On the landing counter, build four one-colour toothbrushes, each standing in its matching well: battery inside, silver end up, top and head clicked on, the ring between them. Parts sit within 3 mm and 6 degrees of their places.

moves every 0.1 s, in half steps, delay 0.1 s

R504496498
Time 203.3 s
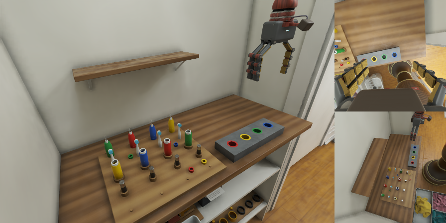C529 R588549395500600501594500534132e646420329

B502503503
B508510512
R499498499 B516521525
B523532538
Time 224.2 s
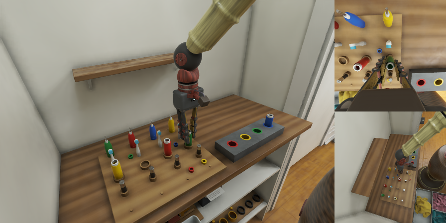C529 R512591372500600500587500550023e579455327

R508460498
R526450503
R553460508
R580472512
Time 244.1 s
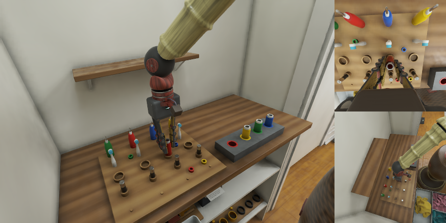C529 R492592360500600500587500549024e568459323

hold
hold
hold
hold
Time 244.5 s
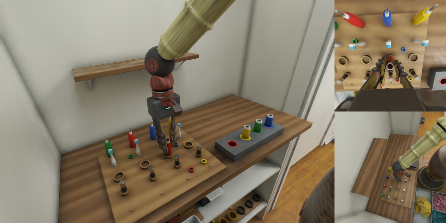C529 R492592360500600500587500549024e568459323

hold
R502474499
R504450500
R512432501
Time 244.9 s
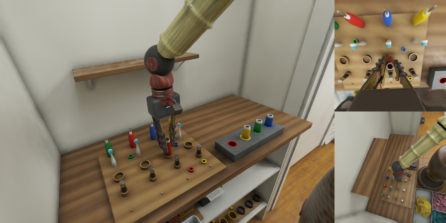C529 R492587360500600500587500549023e570457323

R522436500
R532444502
R544454503
R561466506
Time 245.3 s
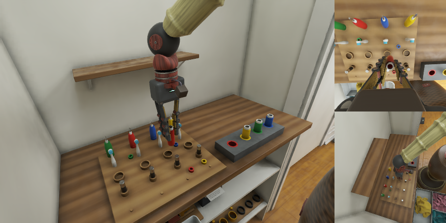C529 R498577361500600500587500549023e578451320

R576476505
R592488506
R601498506
R611508508
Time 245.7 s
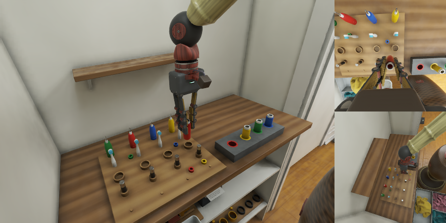C529 R515574362499600500587501549023e590446317

R615512508
R618512509
R617514507
R604514507
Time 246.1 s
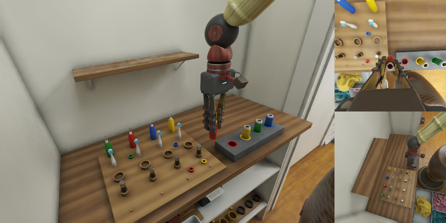C529 R538577364499600500587501549023e603442314

R588516506
R558520505
R532522502
R512514501
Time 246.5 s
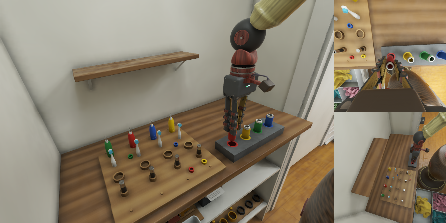C529 R551582365500600500587500549023e607442313

R504504500
hold
hold
hold
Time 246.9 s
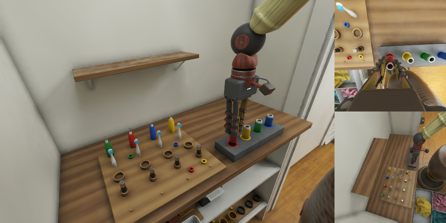C529 R551583365500600500587500549023e607442313

R500502500
R500508500
R502516499
R502520499
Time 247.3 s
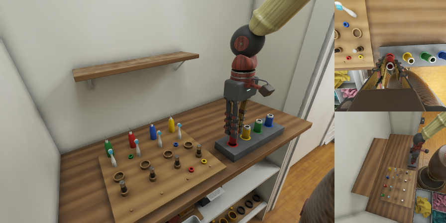C529 R551585365500600500587500549023e606443314

R502522499
R502522499
R504524498
R504522500
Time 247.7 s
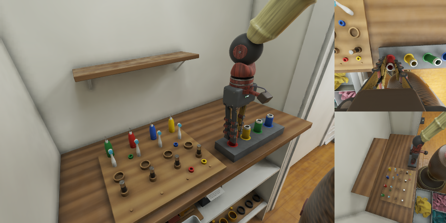C529 R550590365500600500587500549023e603444317

R504514500
hold
hold
hold
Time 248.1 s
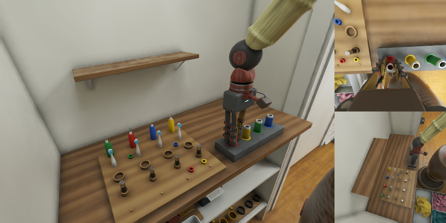C529 R551592365500600500587500549023e602445318

R502496499500500500520
hold
hold
hold
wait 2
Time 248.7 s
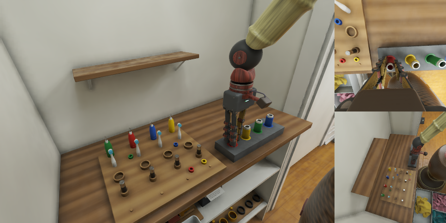C529 R550592365500600500587500549031e602445318

hold
hold
hold
hold
R503472501500500500488
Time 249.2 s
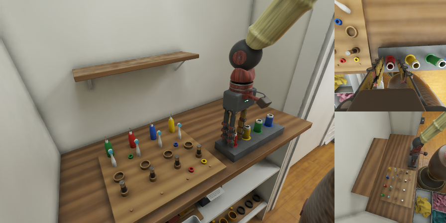C529 R550592365500600500587500549043e602445318

R503444501
R500422500
R496420497
R486430498
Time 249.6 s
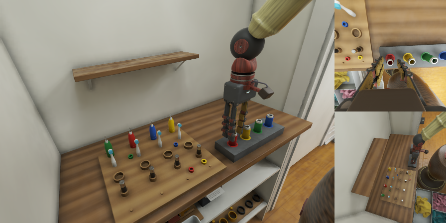C529 R550581365500600500587500549039e609441311

R476446496
R467466492
R457480490
R447498488
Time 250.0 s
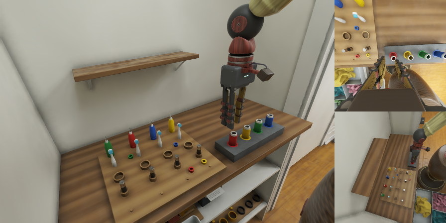C529 R543572363500600500587499549031e608440310

R438512486
R427530482
R420538481
R427542482
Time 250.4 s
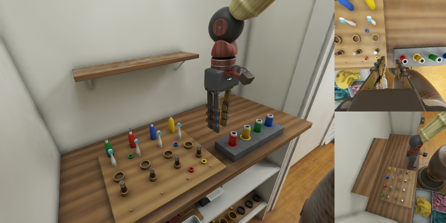C529 R531576360501600500587499549031e597444314

R441538484
R466534490
R484526495
R497514499
